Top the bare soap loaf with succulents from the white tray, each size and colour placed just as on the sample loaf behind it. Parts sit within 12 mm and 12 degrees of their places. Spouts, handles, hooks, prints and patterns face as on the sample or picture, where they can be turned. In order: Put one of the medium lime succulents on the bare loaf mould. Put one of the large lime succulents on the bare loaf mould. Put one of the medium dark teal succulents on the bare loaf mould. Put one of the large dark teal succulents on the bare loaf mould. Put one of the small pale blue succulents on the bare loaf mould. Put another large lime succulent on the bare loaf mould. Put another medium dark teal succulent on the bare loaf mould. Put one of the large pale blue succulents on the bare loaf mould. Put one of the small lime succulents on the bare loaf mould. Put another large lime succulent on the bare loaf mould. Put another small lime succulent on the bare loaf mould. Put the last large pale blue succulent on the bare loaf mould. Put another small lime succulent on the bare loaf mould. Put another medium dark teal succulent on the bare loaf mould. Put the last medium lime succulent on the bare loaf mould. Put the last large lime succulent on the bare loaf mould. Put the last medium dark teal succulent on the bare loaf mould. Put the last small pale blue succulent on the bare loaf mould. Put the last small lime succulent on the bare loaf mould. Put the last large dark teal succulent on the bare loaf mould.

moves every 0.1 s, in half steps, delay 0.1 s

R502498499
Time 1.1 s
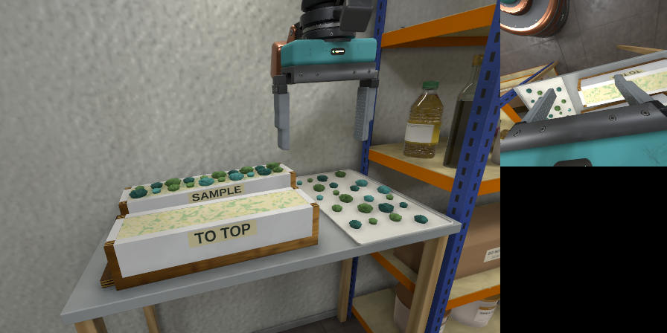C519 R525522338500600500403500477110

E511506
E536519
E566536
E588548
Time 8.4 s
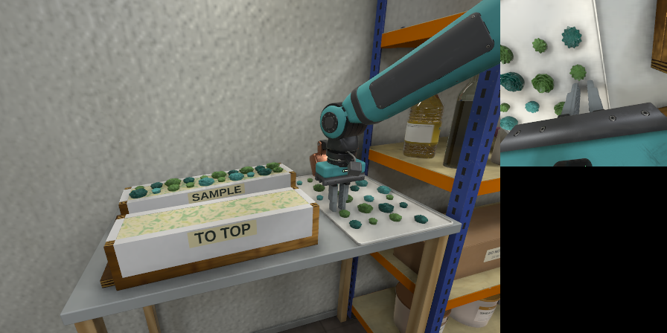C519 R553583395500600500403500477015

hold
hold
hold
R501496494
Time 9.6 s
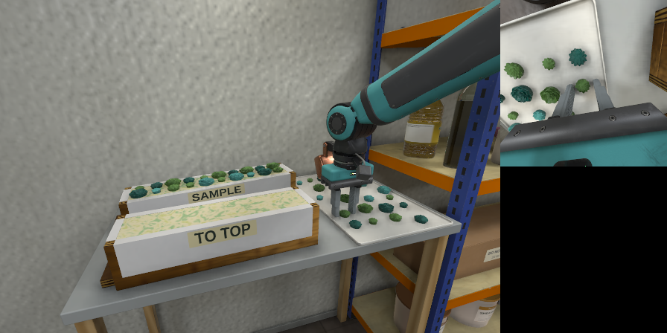C519 R555582388500600500403500477035

hold
R502498499500500500497
hold
R500496498500500500497
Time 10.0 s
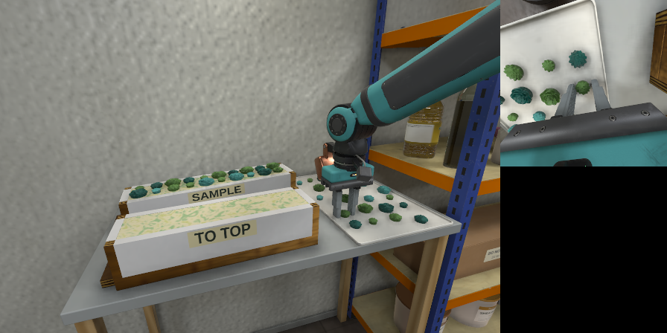C519 R555583388500600500403500477030

R500498498
R500498498500500500497
hold
hold
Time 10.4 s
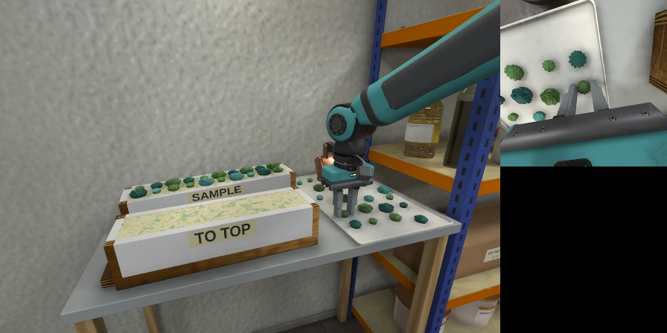C519 R555583388500600500403500478025

hold
hold
R502496499
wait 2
R502486499
R500472498
R497448495
R490430491
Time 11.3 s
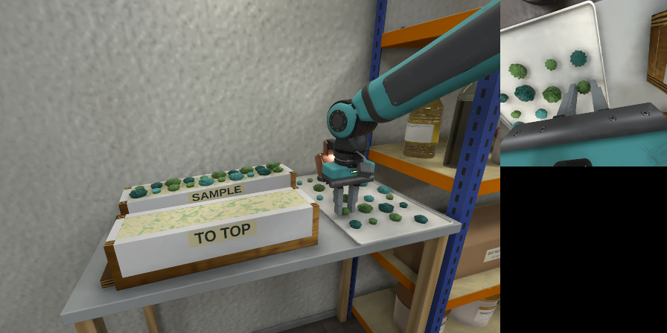C519 R555580387500600500403500478025

R472420481500502500500
R452420468500504500500
R432422456500506500500
R421424448500506502500
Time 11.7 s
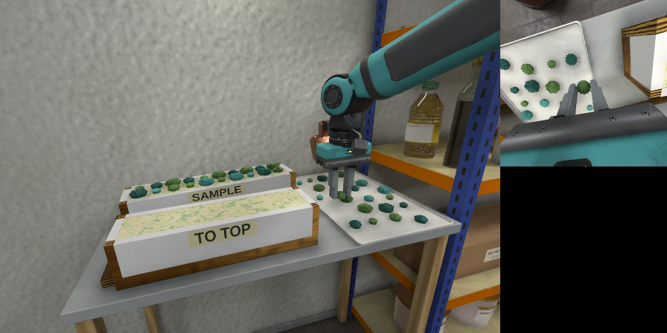C519 R549566384501600500402501479025

R412434443500506502500
R408448441500506502500
R409466442498508500500
R418476449
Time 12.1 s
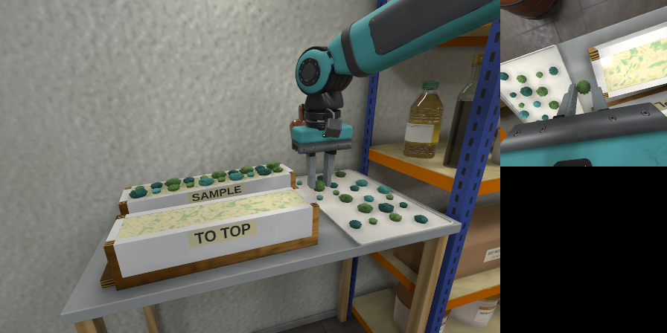C519 R533555374500600501401500483025

R438486461498506500500
R460492473
R482494485500502502500
hold
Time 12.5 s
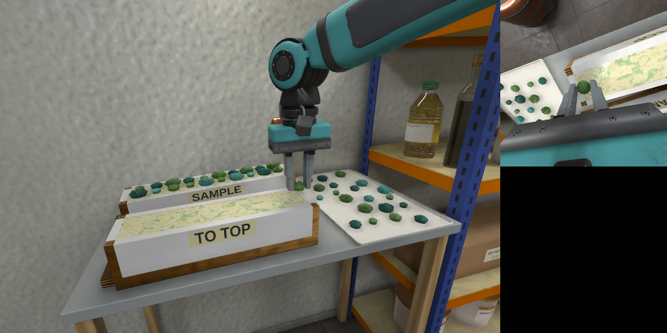C519 R522553367501600500401501486025

hold
hold
R500510498
R500524498
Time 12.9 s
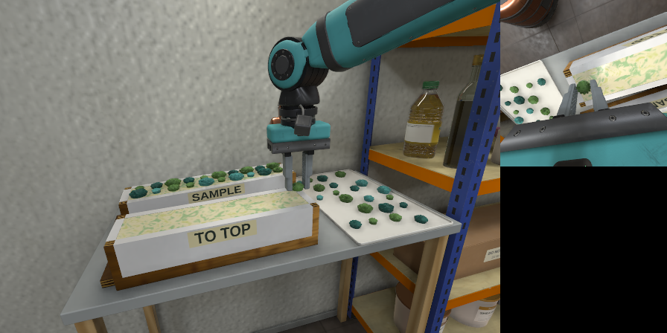C519 R521553367500600500401500486025

R500532498
R502530500
R504522499
R502516498500500500507
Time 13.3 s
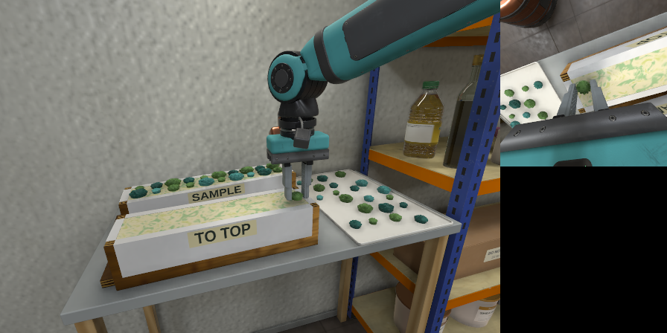C519 R521559367500600500401500486025

hold
R502502498
hold
hold
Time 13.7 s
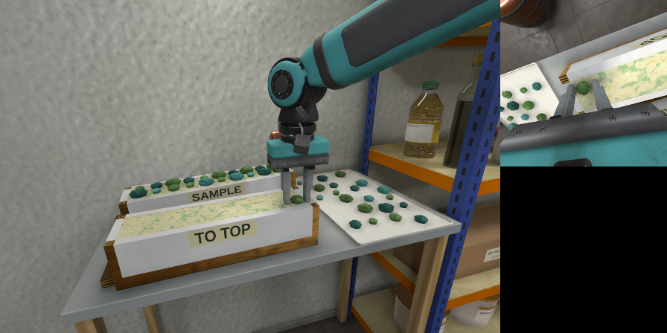C519 R521560366500600500401500486032

hold
R502486500
R502472500
R506454503
R511446508502502500516
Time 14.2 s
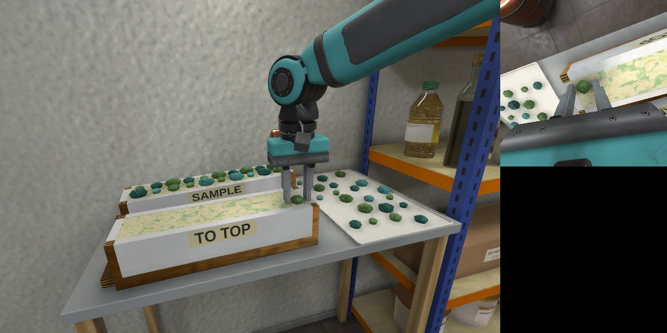C519 R521559367500600500401500486032

R524456519
R538472533500504500500
R557496554500506500500
R574514568500508500500
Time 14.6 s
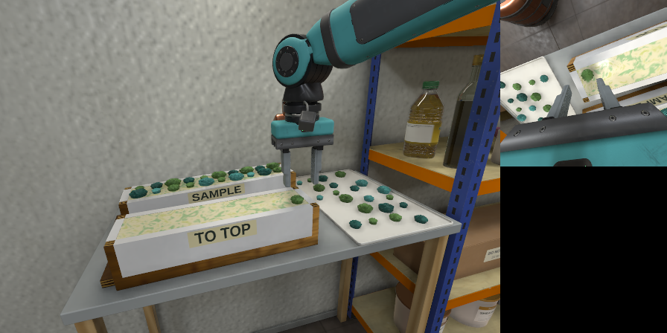C519 R525551370500600500401500487048

R585532579500510500500
R588546579500510500500
R585556580500510500500
R583562578500510500500
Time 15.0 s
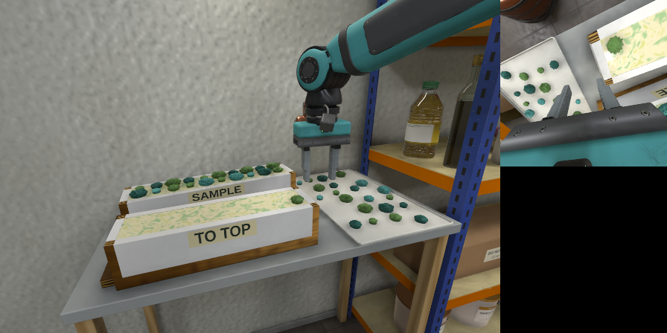C519 R539556383500600500400500493048

R582564577502510500500
R583564575502510498500
R576560570502508498500
R568552560502508500500
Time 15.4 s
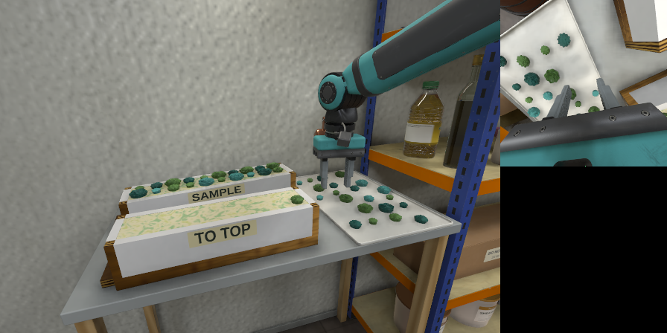C519 R553568398500600499400500499048

R550538544
R533524529502504500500
R516510514
hold
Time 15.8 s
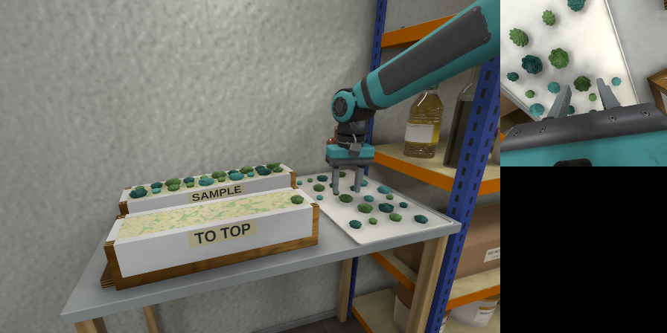C519 R563576407499600500400499503048

hold
hold
hold
R500508500
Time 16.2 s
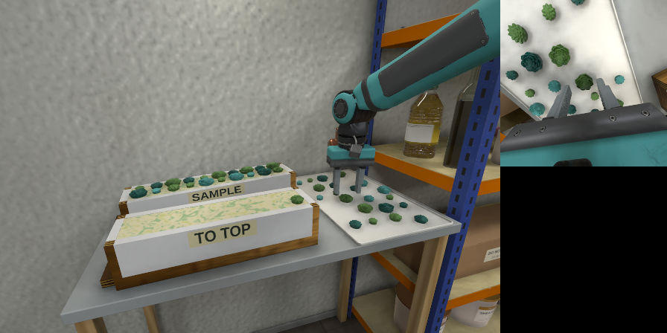C519 R564577408500600500400500504048

R500518500
R500524500
R502522500500500500497
R502516498500500500496
